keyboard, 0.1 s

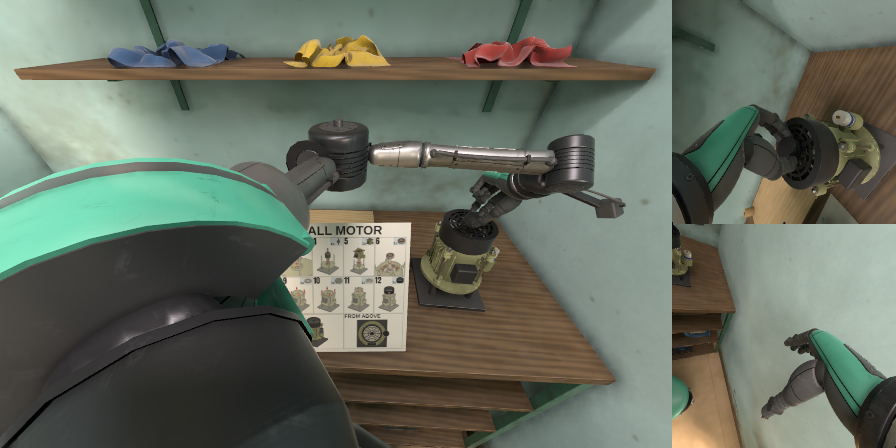R 420 104 -261, 0 100 0, 76 0 66, 96, tips 15 -12 123, 21 106 124, 4 106 125, -13 107 122, -28 104 102. L 322 337 437, -33 93 17, -45 1 -89, 30, tips 15 -24 124, 23 -68 125, 6 -69 125, -10 -40 61, -21 -40 55. Base. Head 57 39. Camera 585, 0 63 77, 100 1 0

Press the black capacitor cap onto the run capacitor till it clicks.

L> x14
